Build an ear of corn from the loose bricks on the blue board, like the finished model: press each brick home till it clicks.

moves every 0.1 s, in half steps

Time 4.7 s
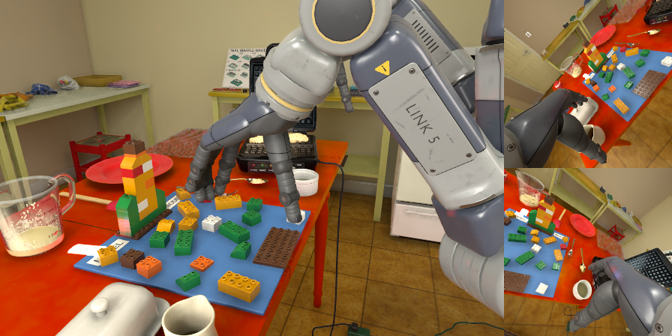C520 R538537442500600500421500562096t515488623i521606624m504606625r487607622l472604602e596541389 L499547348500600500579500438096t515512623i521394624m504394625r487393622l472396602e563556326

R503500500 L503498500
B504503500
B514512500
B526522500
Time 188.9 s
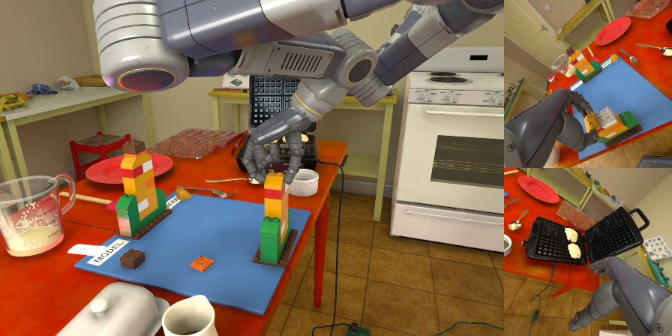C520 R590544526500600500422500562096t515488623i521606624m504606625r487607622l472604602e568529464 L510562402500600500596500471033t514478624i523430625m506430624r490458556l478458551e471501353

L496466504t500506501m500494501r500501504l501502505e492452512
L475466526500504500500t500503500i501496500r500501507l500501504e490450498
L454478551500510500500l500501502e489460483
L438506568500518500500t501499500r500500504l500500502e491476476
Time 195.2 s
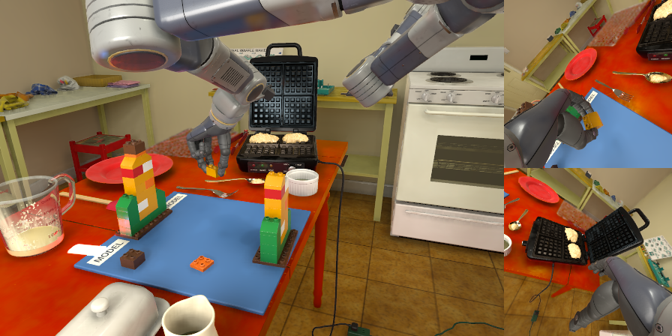C520 R590544526500600500422500562096t515488623i521606624m504606625r487607622l472604602e568529464 L480571440500600501574501433025t515473624i524433625m506433625r490458556l478459552e469496352

L579458424497470500500r500498499l500499499e499500496
L578460425499470499500e503502506
L578460428499472499500e502504511
L576462429499474499500e505496526
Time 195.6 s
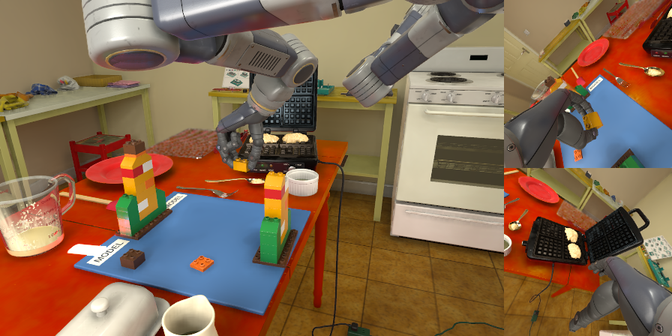C520 R590544526500600500422500562096t515488623i521606624m504606625r487607622l472604602e568529464 L494563426500600501586501448025t515473624i524433625m506433625r490457556l478458551e469496352

L572464433497474500500e507502534
L562474443497478500500e510510534
L551484452499482499500e511508533
L535502465499486499500e509498530
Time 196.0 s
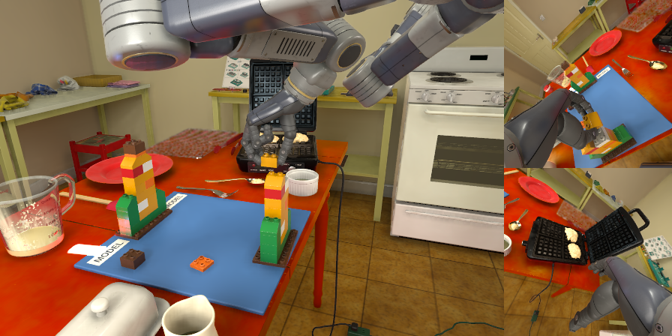C520 R590544526500600500422500562096t515488623i521606624m504606625r487607622l472604602e568529464 L509556412500600501594501466025t515473624i524433625m506433625r490457556l478458551e471497359

L519514480497492500500e508496523
L509514492497496500500e504492516
L503510497e501488510
Le500488506
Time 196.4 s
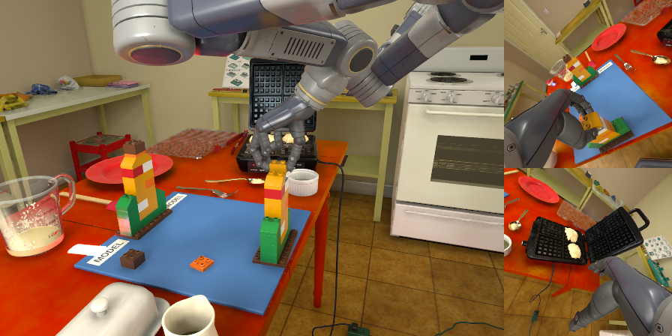C520 R590544526500600500422500562096t515488623i521606624m504606625r487607622l472604602e568529464 L512559409500600500595500470025t515473624i524433625m506433625r490457556l478458551e472495363

hold
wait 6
L501500499
hold
hold
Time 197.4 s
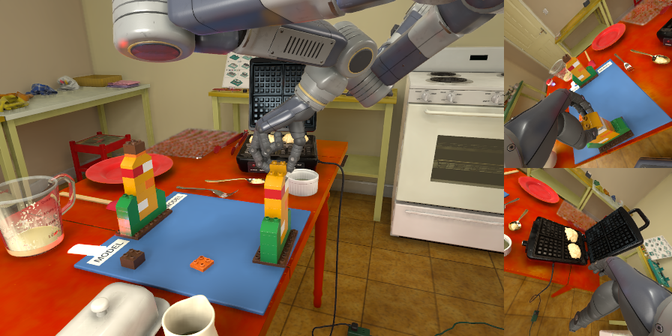C520 R590544526500600500422500562096t515488623i521606624m504606625r487607622l472604602e568529464 L512559410500600500595500469025t515473624i524433625m506433625r490457556l478458551e472495363

hold
L499504490500498500500
L496508484
L498510489
L500512494
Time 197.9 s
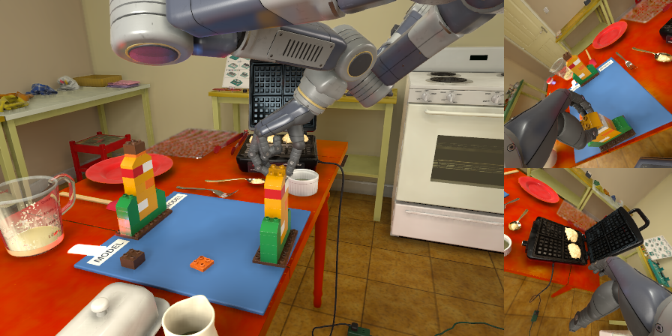C520 R590544526500600500422500562096t515488623i521606624m504606625r487607622l472604602e568529464 L511561408500600500595500470025t515473624i524433625m506433625r490457556l478458551e472496362

L500514497
L502516496
L502520496
L502520496
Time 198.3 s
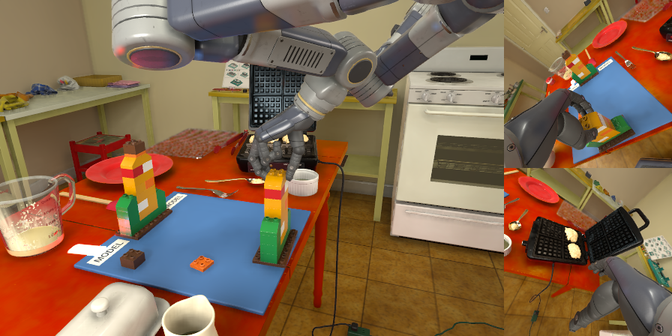C520 R590544526500600500422500562096t515488623i521606624m504606625r487607622l472604602e568529464 L511563408499600500595501470025t515473624i524433625m506433625r490457556l478458551e472497362

L502520496
hold
hold
Le503520494
